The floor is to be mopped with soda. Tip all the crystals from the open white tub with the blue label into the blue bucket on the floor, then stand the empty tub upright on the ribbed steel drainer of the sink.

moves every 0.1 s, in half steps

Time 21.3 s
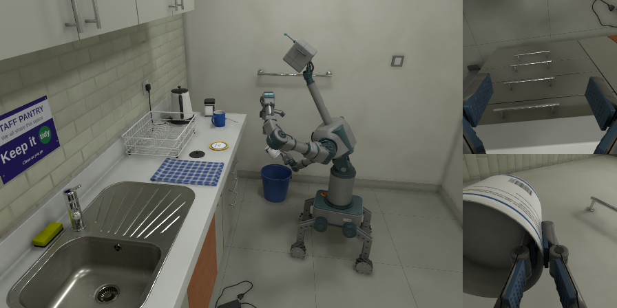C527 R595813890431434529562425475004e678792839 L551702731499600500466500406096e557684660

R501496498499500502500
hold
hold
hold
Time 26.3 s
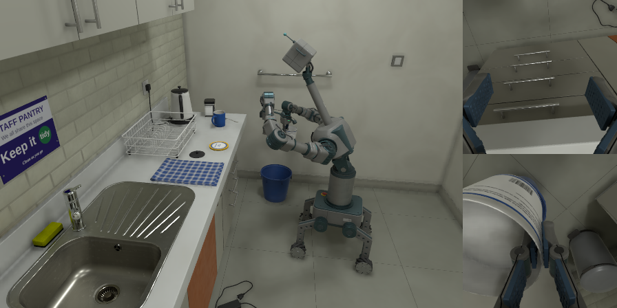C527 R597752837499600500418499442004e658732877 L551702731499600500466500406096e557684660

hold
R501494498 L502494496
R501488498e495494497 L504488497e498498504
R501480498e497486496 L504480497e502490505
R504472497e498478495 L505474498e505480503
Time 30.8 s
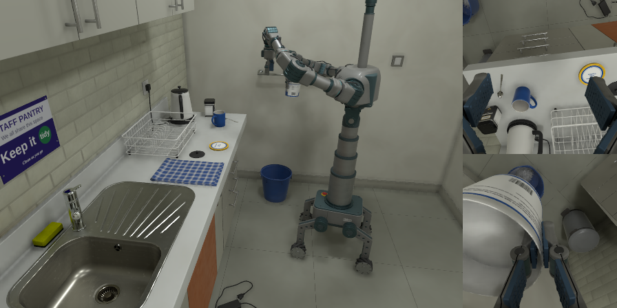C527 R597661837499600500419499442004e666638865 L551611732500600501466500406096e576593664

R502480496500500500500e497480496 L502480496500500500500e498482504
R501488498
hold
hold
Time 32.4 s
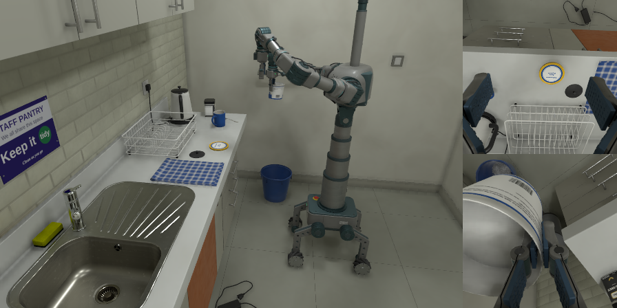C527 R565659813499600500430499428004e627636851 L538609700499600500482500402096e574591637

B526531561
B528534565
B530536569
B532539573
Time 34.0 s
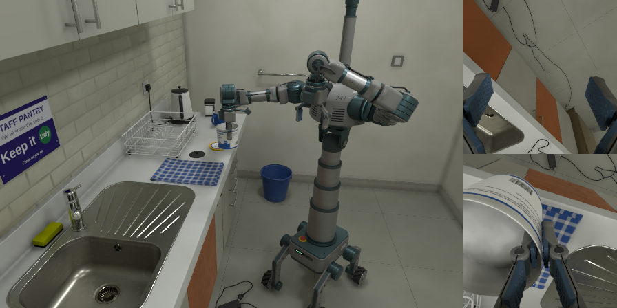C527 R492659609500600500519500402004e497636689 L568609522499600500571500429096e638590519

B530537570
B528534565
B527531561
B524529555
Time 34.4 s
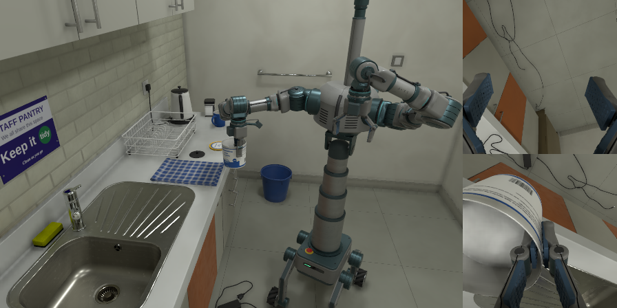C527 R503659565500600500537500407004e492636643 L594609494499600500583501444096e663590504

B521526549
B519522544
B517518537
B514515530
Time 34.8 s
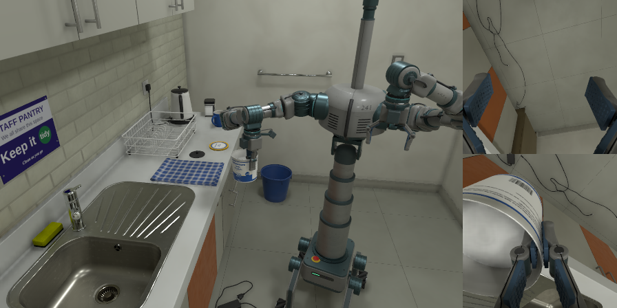C527 R514658538499600500549500413004e494636612 L614609479499600500589501455096e682590497

B511512523
B507508516
B504505509
B503502503
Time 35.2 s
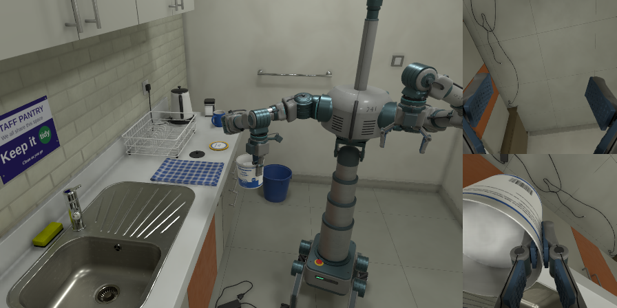C527 R519658529500600500552500415004e496636600 L621609475499600500591501459096e689590495

B509501498
B520502496
L495500496 B532504494
B542505492
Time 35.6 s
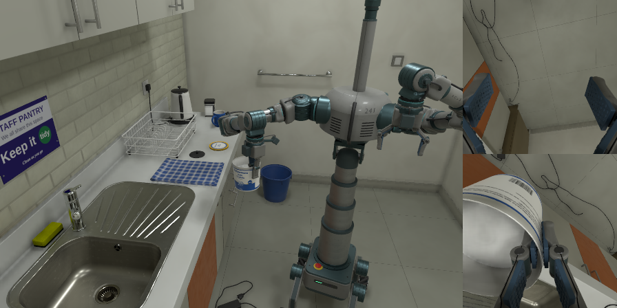C527 R515658525500600499551499414004e493636594 L616608469499600499591500458096e686590487

B552505490
B559506489
B563507489
B565507488
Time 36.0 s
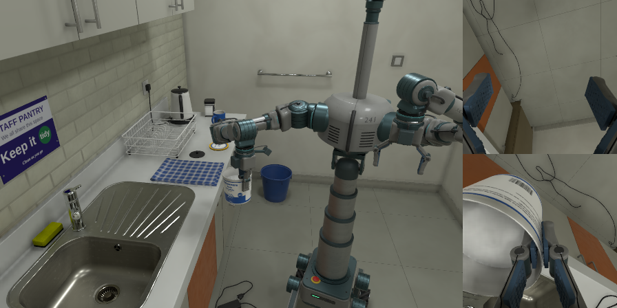C527 R503659501500600499548499412004e485636575 L603609442500600500589500455096e675590462

B567506488
B564506488
B560506489
B554506490
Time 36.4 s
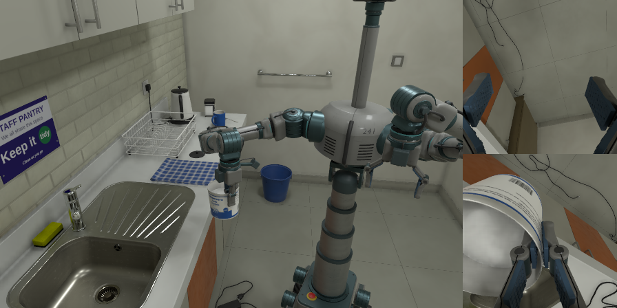C527 R490659479500600500545500411004e475636554 L588609417500600500587500451096e660590435

B546505492
B536504494
B525503496
B513502497
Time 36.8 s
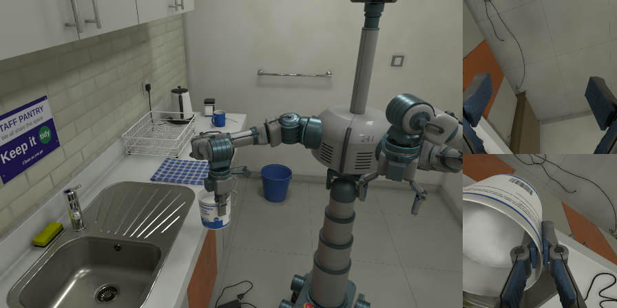C527 R484659468500600500544500410004e469636542 L580609404500600500587500450096e652590419

hold
hold
hold
hold
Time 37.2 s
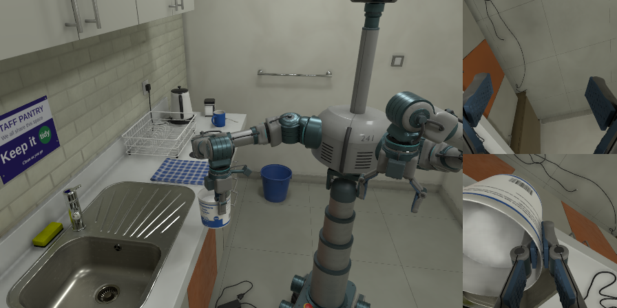C527 R484658469500600499543499410004e469636541 L581608405499600499587500450096e651590418

hold
hold
hold
hold
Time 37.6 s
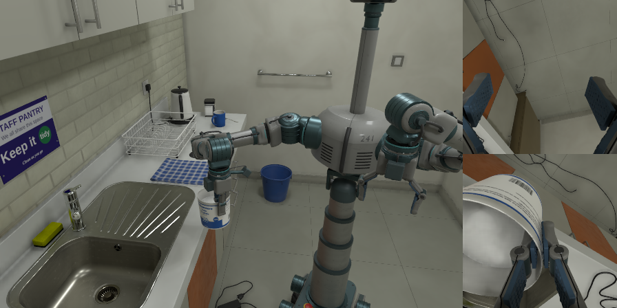C527 R484659469500600499543500410004e469636541 L580608405500600500587500450096e651590418

R486498515500504500500e496490518
R463502531502508501500e492478540
R442504548502512501500e490466562
R430504559502516501500e493460576
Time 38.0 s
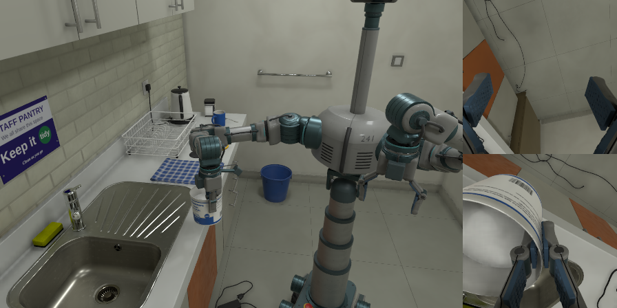C527 R474660476500600500537501407004e467631550 L580608405499600500587500450096e651590418

R423504565500518500500e498476570
R420506566502520501500e502492561
R420508566504524502500e504494553
R421506564504524502500
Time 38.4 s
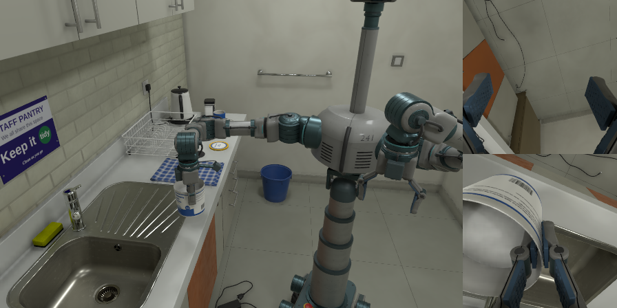C527 R456662490500600502522502402004e468627565 L580608405500600500587500450096e651590418

R422506562504524502500
R421504564504526502500
R423506565504526502500
R423506565504524502500
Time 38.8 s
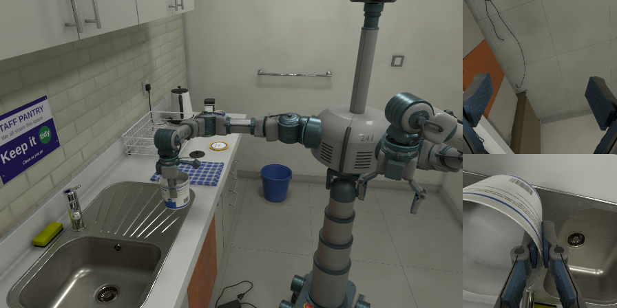C527 R439664504501600504503504400004e469627574 L580608405499600500587500450096e652590418

R421506564504524502500
R421506564504524502500
R421506564503522504500
R422506562503520504500
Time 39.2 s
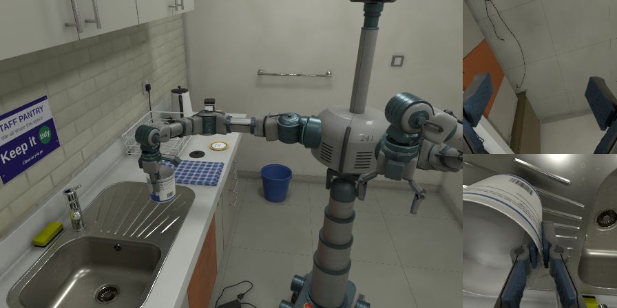C527 R421667518502600506486506401004e470626577 L580608405500600500587500450096e652590418

R422512562501518503500
R425522560501516503500
R435542553503510504500
R446560543
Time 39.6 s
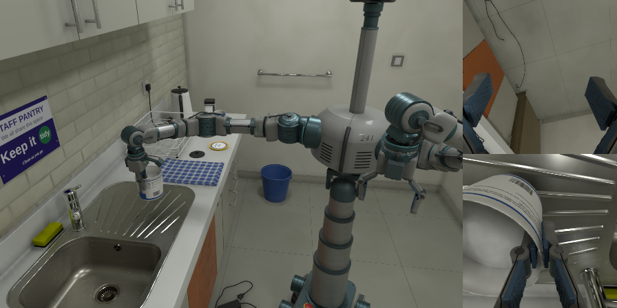C527 R405674531502600506476507403004e469627575 L580608405499600500587500450096e652590418

R467576527501500503500
R489580510
R501562503
R505538498
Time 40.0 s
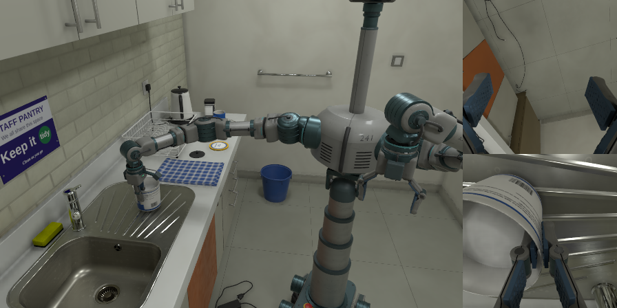C527 R401689534501600507476507403004e469631573 L580608405500600500587500450096e652590418

R505516498
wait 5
R504496500
hold
R504496500
hold
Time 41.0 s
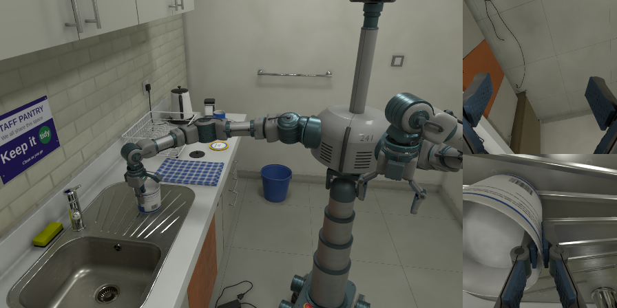C527 R401691533501600507476507403004e469632573 L580608405500600500587500450096e652590418

hold
R504496502500500500534
hold
hold
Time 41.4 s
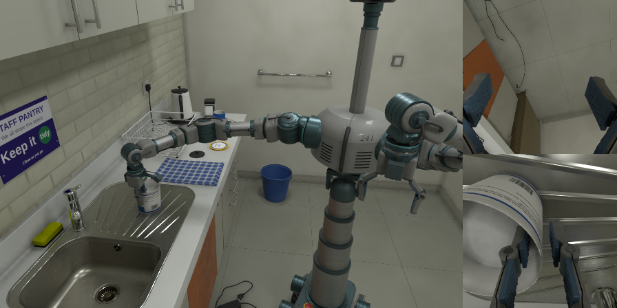C527 R401691533501600507476507403031e469632573 L580608405500600500587500450096e652590418

hold
hold
hold
R504482500
R504460500
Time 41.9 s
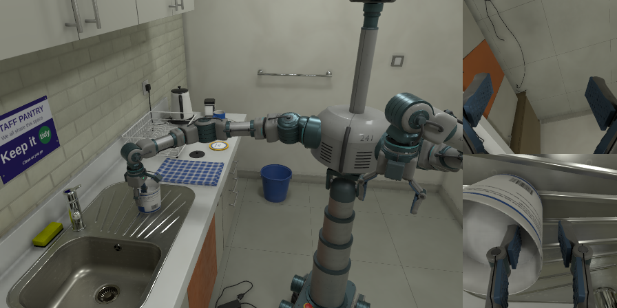C527 R402690533501600507477507403040e469632573 L580608405500600500587500450096e652590418

R506432501500500500517
R512408503
R529402505498500499540
R554408508496500500540
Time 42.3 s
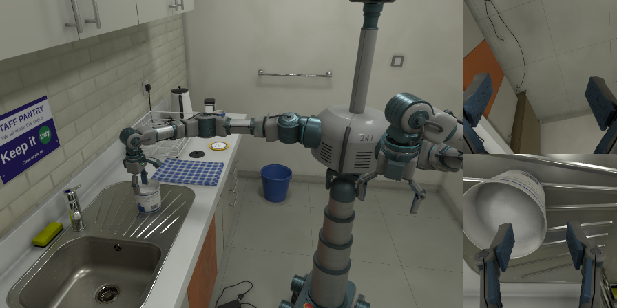C527 R404673533501600506477506403067e469627576 L580608405500600500587500450096e652590418

R573420510495500502530
R583430513493500501500
R577444510494500499500
R560460509495500497500
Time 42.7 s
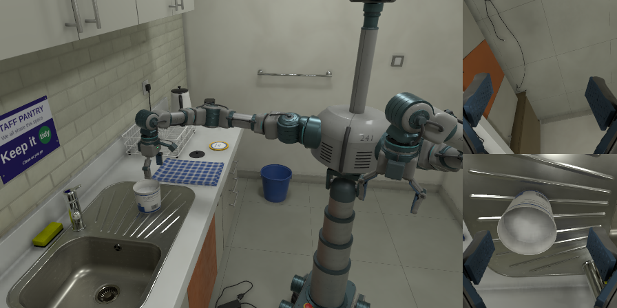C527 R418660535499600502477501403096e475623591 L580608405500600500587500450096e652590418

R538476505
R517488501
hold
hold
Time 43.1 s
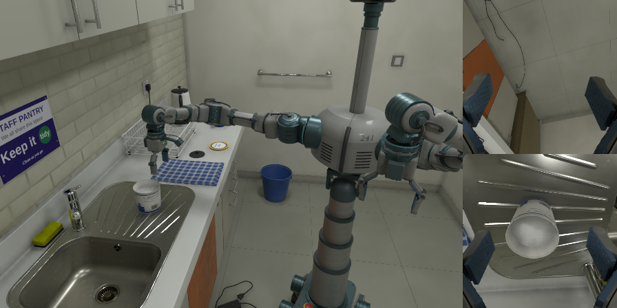C527 R424656536500600500477500403096e476622594 L580608405500600500587500450096e652590418

hold
hold
hold
hold
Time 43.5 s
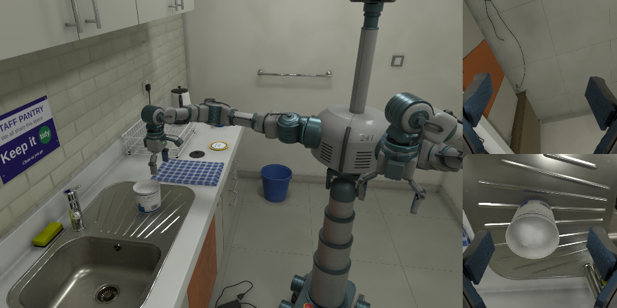C527 R424656536500600500477500403096e476622593 L580608405500600500587500450096e652590418

hold
hold
hold
hold
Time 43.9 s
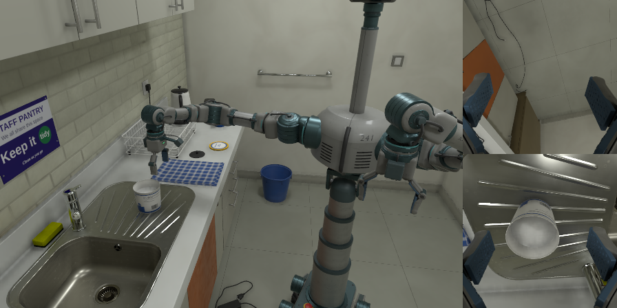C527 R424656536500600500477500403096e476622593 L580608405500600500587500450096e652590418

done
